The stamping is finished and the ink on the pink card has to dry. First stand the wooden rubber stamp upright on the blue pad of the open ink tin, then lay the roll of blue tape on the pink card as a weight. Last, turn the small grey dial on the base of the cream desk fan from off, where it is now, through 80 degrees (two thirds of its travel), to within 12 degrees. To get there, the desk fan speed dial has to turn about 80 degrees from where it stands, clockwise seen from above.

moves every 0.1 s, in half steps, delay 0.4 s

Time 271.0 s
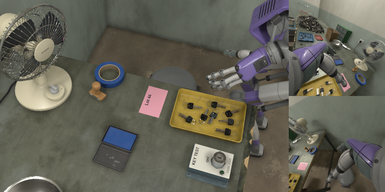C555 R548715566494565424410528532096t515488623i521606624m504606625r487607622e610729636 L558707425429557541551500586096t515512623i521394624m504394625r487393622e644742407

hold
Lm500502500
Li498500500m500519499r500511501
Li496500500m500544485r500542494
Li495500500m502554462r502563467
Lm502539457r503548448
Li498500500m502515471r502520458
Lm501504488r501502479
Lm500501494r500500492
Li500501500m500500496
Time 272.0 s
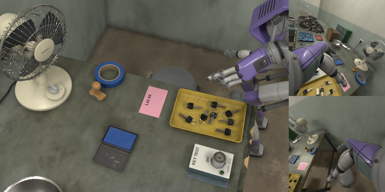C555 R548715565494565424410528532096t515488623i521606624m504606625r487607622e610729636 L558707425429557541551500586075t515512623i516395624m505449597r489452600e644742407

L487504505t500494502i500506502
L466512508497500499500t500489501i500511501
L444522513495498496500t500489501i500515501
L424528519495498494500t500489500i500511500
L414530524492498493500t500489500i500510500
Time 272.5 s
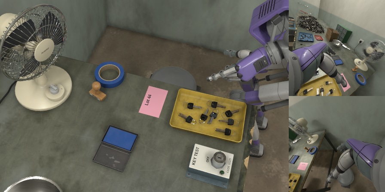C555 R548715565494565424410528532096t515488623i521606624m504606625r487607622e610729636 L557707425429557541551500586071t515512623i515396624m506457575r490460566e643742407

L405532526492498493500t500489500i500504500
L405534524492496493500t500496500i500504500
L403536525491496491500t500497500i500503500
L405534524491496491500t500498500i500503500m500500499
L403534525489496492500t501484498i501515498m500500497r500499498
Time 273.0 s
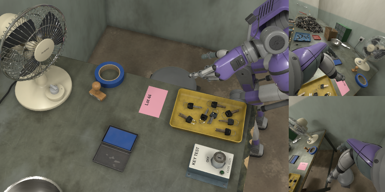C555 R548715565494565424410528532096t515488623i521606624m504606625r487607622e610729636 L539714430432563538550502586043t515494625i515415626m506456575r490460566e631733402

L401534526488496490500t500501500i500501500m500500499r500499500
L403534525488496490500t499503500m500500501r500500501
L403534525489496492500
L403534525491496491500
L405532526491498491500
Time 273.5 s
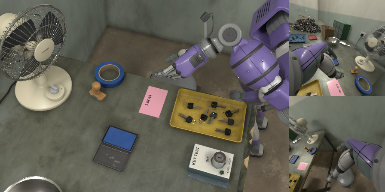C555 R548715565493565424410528532096t515488623i521606624m504606625r487607622e610729636 L513724436437572530548506587025t516482624i516426625m506456573r490459565e607721401

L403534525489498492500e410480544
Re496502497 L405534524490496494500e414490551
L403536525492496493500
L414546524492498493500
L429560519493498495500
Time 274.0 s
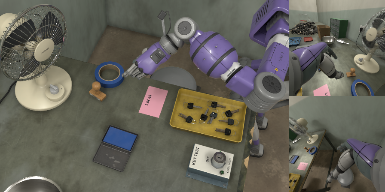C555 R548715565493565424410528532096t515488623i521606624m504606625r487607622e609729636 L487733443444580522547509588035t515488624i515419626m506456574r490460566e582713410

L454562510494498496500
L479556504495498498500
L496540500
hold
L500504500
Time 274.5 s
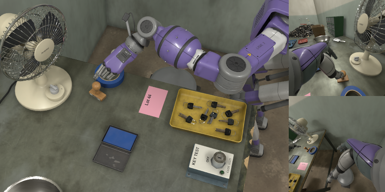C555 R548715566494565424410528532096t515488623i521606624m504606625r487607622e609729636 L465747449449585514546513588035t515488624i515419626m506456574r490460566e564713424

hold
Lt500499500
L498512501t500494500i499505500
L495530503
L492542502t500495500i500505500
L494542501502500499500t500496500i500506500
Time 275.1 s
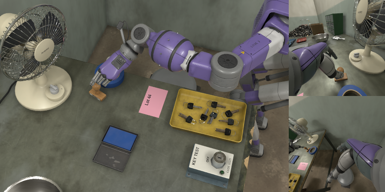C555 R548715566494565424410528532096t515488623i521606624m504606625r487607622e609729636 L463754449449585512545514588035t515488624i515419626m506456574r490460566e563714425

L496538500t500496500i500506500
L496528502t500496500i500506500e491498509
L498516501t500496500i500507500
Lt500496500i500507500
Lt500495500i500507500
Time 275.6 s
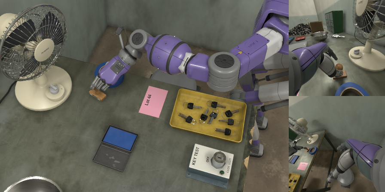C555 R548715565494565424410528532096t515488623i521606624m504606625r487607622e609729636 L462763449450586513545513588024t515481624i515427626m506456574r490460566e562717426

Lt500499500i500503499
Lt501491498i502510497m500500499r500500499
Lt501484495i503517494m500500497r500500497
Lt502479494i503520493
L500490500m500500497r500500497
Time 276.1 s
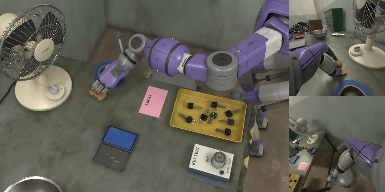C555 R548715565494565424410528532096t515488623i521606624m504606625r487607622e609729636 L462766449450585513545513588016t515477625i515434626m506456574r490460566e561716427

L500474500i503520493m500500497r500500497
L504460491500496500500m500500497
L512450476499494498500m500500497r500500497
L526458450499492498500
L538476424500490500500m500500497r500499497
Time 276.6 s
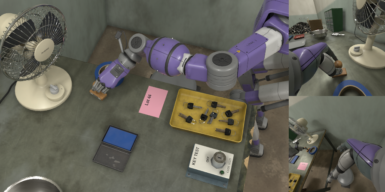C555 R548715565494565424410528532096t515488623i521606624m504606625r487607622e609729636 L462764449450585513545513588014t515475624i515436625m506456571r490460562e561715427

L545492409500488500500
L547496408500486500500m500500497r500499498
L547496408500486500500
L548496406500486500500
L544498410500486500500m500499498r500499499
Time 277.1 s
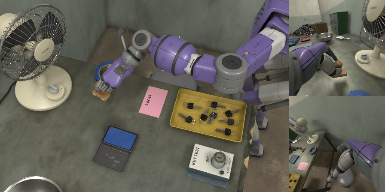C555 R548715566494565424410528532096t515488623i521606624m504606625r487607622e609729636 L468755436449586509539513591014t515475624i515436625m506456566r490459558e570713418

L540504416500488500500
L532516436500492500500
L522528459499494498500
L509526482
hold
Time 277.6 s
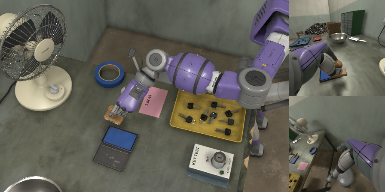C555 R548715565494565424410528532096t515488623i521606624m504606625r487607622e609729636 L481754411448586503527513595015t515475624i515436625m507455563r490458556e585716408

hold
hold
L501500502
L500502500
L500510500
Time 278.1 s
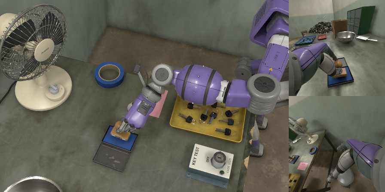C555 R548715565494565424410528532096t515488623i521606624m504606625r487607622e609729636 L485759403449586500523514596015t515475624i515436625m507455562r490457556e588717407

L498516501
L498516501
L498512501
L500506500
L500502500
hold
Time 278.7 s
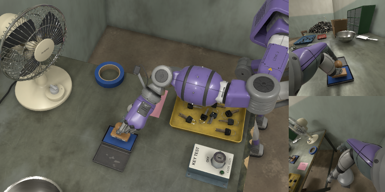C555 R548715565494565424410528532096t515488623i521606624m504606625r487607622e609729636 L484762403449586500523514596015t515475624i515436625m507455562r490457556e588717407

hold
Lt500486497i502514496
Lt500496499i501504499
Lt500501500i500499500
L500498500t500501500i500499500
L500486500t500502500i500499500
L498472501t500502500i500498500
L497454508503500501500t500506500i500492500m500501502r500501502
L494446523504498500500t500506500i500491500m500501507r500501505
L486466552508496498500t500504500i500494500m500501509r500501505
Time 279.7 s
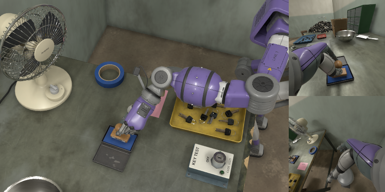C555 R548715565494565424410528532096t515488623i521606624m504606625r487607622e609729636 L484762403449586500524514596018t515477624i515433626m507455562r490457556e588717407

L479492581510494497500t500499500m500501507r500501506
Re500498500 L475512596510494497500t500499500m500500505r500501505e445492533
L474520599510494497500r500501504e443498538
L474526599512494496500
L472522595513494498500
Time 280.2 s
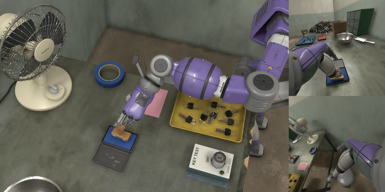C555 R548715565494565424410528532096t515488623i521606624m504606625r487607622e609729636 L482752411449586504522509597028t515484624i515425626m507456570r490459561e582714410

L474522594513496498500
L475522596512496496500
L479524590510496497500
L479526585510496497500
L485530557
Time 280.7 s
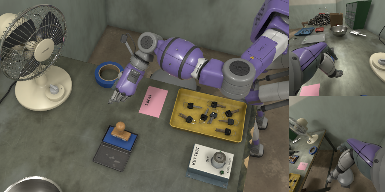C555 R548715566494565424410528532096t515488623i521606624m504606625r487607622e610729636 L475758438451586510516498599027t515482624i515424626m507456574r490460566e566713422

L490532537504498500500
L497522515
L500506504
hold
hold
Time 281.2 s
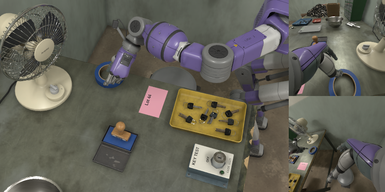C555 R548715566494565424410528532096t515488623i521606624m504606625r487607622e610729636 L470765459452587515513490599027t515482624i515424626m507456574r490460566e556714434

L499516498t500497500i500504500
L499532498t500495500i500506500
L499540498i500506500
L500536500t500496500i500506500
L500528500t500496500i500506500
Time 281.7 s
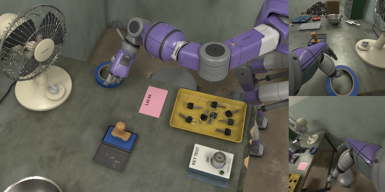C555 R548715566494565424410528532096t515488623i521606624m504606625r487607622e610729636 L470767461452586515512489599027t515482624i515425626m507456574r490460566e556714434

L500520500497502499500i500506500e500516500
L500510500t500496500i500506500e500510500
L502504499500500500500t500496500i501506500
Lt500496500i501507500
Lt500496500i501507500
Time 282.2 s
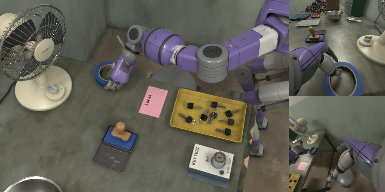C555 R548715566494565424410528532096t515488623i521606624m504606625r487607622e609729636 L469776460452586515513490599015t515476624i515434626m507456574r490460566e555718435

Lt500496500i500504499
Lt500495499i501508498
Lt501482494i503519492m500500498r500499498
Lt503471488i506530485m500500497r500500497
L500498500t504467486i507532482m500500497r500500497
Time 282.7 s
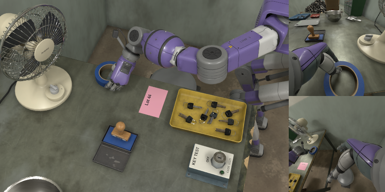C555 R548715565494565424410528532096t515488623i521606624m504606625r487607622e609729636 L470777460452587515513490599007t515471625i516442627m507456574r490460566e555718435

L500484500t504467486i507533482m500500497r500500497
L502466499m500500497r500500497
L513452491m500500497r500500497
L530446480t508467485m500500497r500499497
L554462461
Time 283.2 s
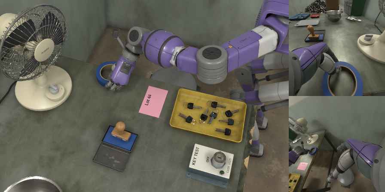C555 R548715566494565424410528532096t515488623i521606624m504606625r487607622e609729636 L470777460452587515513490599004t514469624i516445626m507456571r490460563e555718435

L575486448t510467485m500500497r500499498
L584500441
L588500439t510467486i507532483m500499497r500499498
L590502438
L585502443
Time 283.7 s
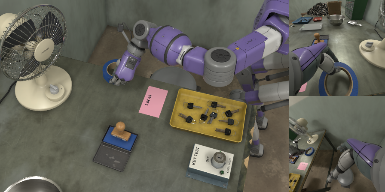C555 R548715566494565424410528532096t515488623i521606624m504606625r487607622e609729636 L478766454452586515513490599003t511469624i516445626m507456566r490459558e564714423

L580506445
L573512449
L550524465
L528534481t510467485i507531482r500499500
L510524493
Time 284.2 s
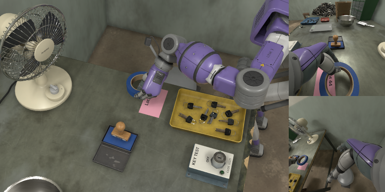C555 R548715565494565424410528532096t515488623i521606624m504606625r487607622e609729636 L502766438452586515513490599004t512469624i516445626m507455563r490457556e588717407

hold
hold
hold
hold
hold
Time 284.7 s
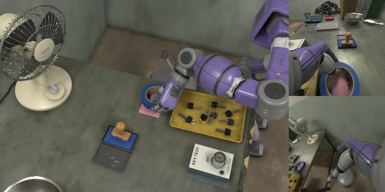C555 R548715565494565424410528532096t515488623i521606624m504606625r487607622e609729636 L512772431452586515513490599004t513470624i516445626m507455563r490457556e596720403

L501512502
L502524504
L501524502
L501520502
hold
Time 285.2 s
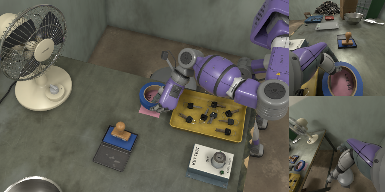C555 R548715565494565424410528532096t515488623i521606624m504606625r487607622e609729636 L512772431452586515513490599004t516470624i516445626m507455563r490457556e596720403

L502502499
hold
hold
L500500500501500497500t505474491i505524489
Lt501491498i501509497
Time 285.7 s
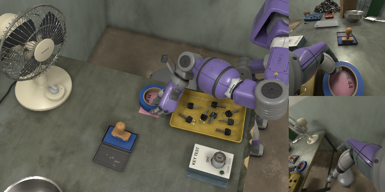C555 R548715565494565424410528532096t515488623i521606624m504606625r487607622e609729636 L512777432452587515513490599004t516470624i516445626m507455563r490457556e595720404

Lt500501500i500499500
L500498500501500502500i500499500
L500488500t500501500i500498500
L497472499t501501499
L494450501499500503500t500504499i499493499m500500502r500501501
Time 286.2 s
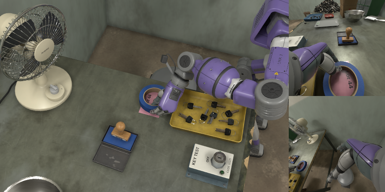C555 R548715566494565424410528532096t515488623i521606624m504606625r487607622e609729636 L512777432453587515513490599006t516471625i516444626m507455563r490457556e595720404

L482438505497498508500t500509500i499486499m500500504r500502505
L453448513497498513500t499513501i499483500m500501504r500501505
L422464520497498515500t500514500i500483500m500501507r500501505
L407480521496498518500t500508500m499501507r500501505
L402488523495498521500t500502500i500495500r500501504
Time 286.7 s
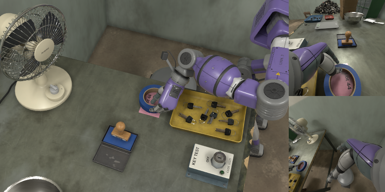C555 R548715566494565424410528532096t515488623i521606624m504606625r487607622e609729636 L511769432451586515513490599013t516475624i516439625m507455564r490457557e595719404

L402492523495498521500m500500503r500501503e432490542
L402494523495498521500e433496545
L402494523497498520500e434500552
L400492524495498521500
L404494523495498521500
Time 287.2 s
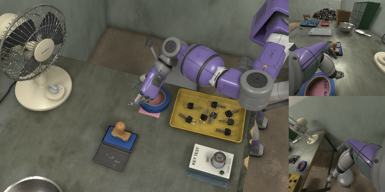C555 R548715565493565424410528532096t515488623i521606624m504606625r487607622e609729636 L488761437438577511512496599035t515488624i515419625m506457573r490459565e577715413

L402494523497498520500
L405492522496498518500
L413494520497498515500
L428494517497498513500
L446496512
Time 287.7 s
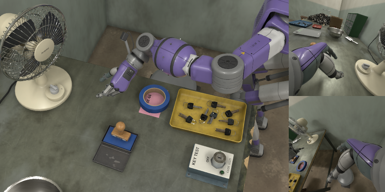C555 R548715566494565424410528532096t515488623i521606624m504606625r487607622e610729636 L460759443425566507510502599035t516488624i515419625m506456574r490460566e560715429

L471498506499500503500
hold
hold
hold
hold
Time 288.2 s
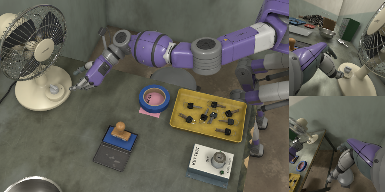C555 R548715566494565424410528532096t515488623i521606624m504606625r487607622e610729636 L441757448419558504509505600035t516488624i515419625m506456574r490460566e550717444

R500504500e498504501 L499500498e500506496
R500510500e496512500 L499498498e500508496
R498518501e496518500 Le501510493
R498522501e496524500 L500496500e500512491
R500528500e494530501 Le499516489
R499532498e492534502 Le499518489
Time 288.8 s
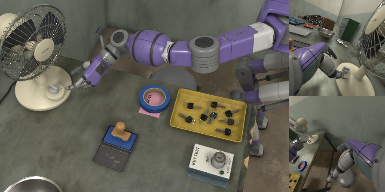C555 R548716566494565424410528532096t515488623i521606624m504606625r487607622e609730636 L441757448419558504509505600035t516488624i515419625m506456574r490460566e550718444

R500536500e491538505 L500498500e499522489
R500538500e491540505 Le498524487
R500540500e490544503 Le498526487
R500540500e490544503 Le499526489
R500542500e488544504 L500500500e497528490
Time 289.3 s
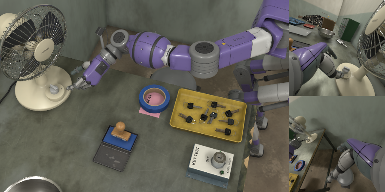C555 R548723565494565424410528532096t515488623i521606624m504606625r487607622e608738637 L441757448419558504509505599035t516488624i515419625m506456574r490460566e550723441

R500540500e487542505 Le497530490
R500536500e488540504 Le498528492
R500532500e490536503 L500500500e497524495
R500526500e490530503 Le497520495
R502520499e492522502 L500502500
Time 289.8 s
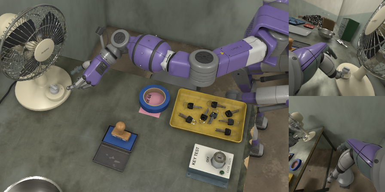C555 R548735566494565424410528532096t515488623i521606624m504606625r487607622e605751638 L441756448419558504509505600035t516488624i515419625m506456574r490460566e549730438

R502516499e494518501 L498504501
R502510499e496512500
L500502500
R500500500
hold
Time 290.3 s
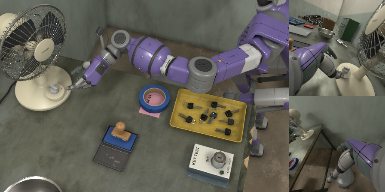C555 R548742566493565424410528532096t515488623i521606624m504606625r487607622e603758639 L441757448419558504509505600035t516488624i515419625m506456574r490460566e549735437

hold
hold
L479510498t499497500i500503500
L456518498t499491500i500509500
L444530500498502501500t500488500i500512500
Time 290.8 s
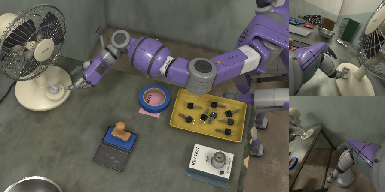C555 R548742565494565424410528532096t515488623i521606624m504606625r487607622e602758639 L441757448418558504509505600035t516488624i515419625m506456574r490460566e548736437

L444538500t500489500i500512500
L453538500t500490500i500506500
L464536500t500497500i500505500
L479528502t500499500i500502500
L487522502t501496499i501507499m500500499r500500499
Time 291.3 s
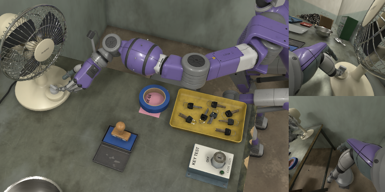C555 R548742565493565424410528532096t515488623i521606624m504606625r487607622e602759639 L430762447418558505510505599017t515476625i515431626m506457574r490460566e543739447

L492514502t501492498i501509498m500500497r500499498
Lt500490497i501510497r500500497
L496508502500500500500t500490497i501512497m500500497r500500497
L498508501t500489497m500500497r500500497
Lt500487497i502514496m500500497r500500497
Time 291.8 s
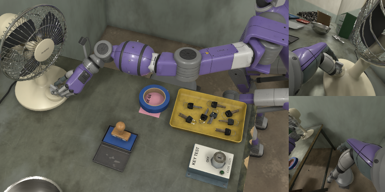C555 R548742566493565424410528532096t515488623i521606624m504606625r487607622e602759639 L424768447418557505509506599013t516473625i515434626m507456573r490460565e539742455

L497508499500502500500i502515496m500500497r500499497
L497508499500512500500t500485496i502516495m500500497
L496508497499522498500t500484496i502517495r500499498
L495508496501530497500t500483496i503518495m500499498
L495508496502534499500t500482495i503519494m500499498r500499499
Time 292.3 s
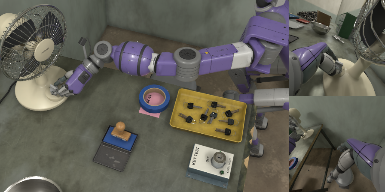C555 R548742566493565424410528532096t515488623i521606624m504606625r487607622e602759639 L424769447418557505510506599013t516473624i515434625m507456568r490459560e539742455

L496508497500534500500t500480494r500499499
L496508497499534498500t500479494i503520494m500500498r500499499
L496508497499534498500
L496508497500534500500i504521493r500500499
L495510498502534499500
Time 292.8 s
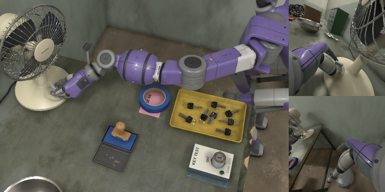C555 R548742566493565424409528532096t515488623i521606624m504606625r487607622e602759639 L424769447422557526535506594013t516473624i515435625m507455565r490458558e544742444

L495508498499534498500t500482495i503520494r500500499
L495506498499530498500
L495506498500526500500
L496508500498516501500
Lt500482495i503519494
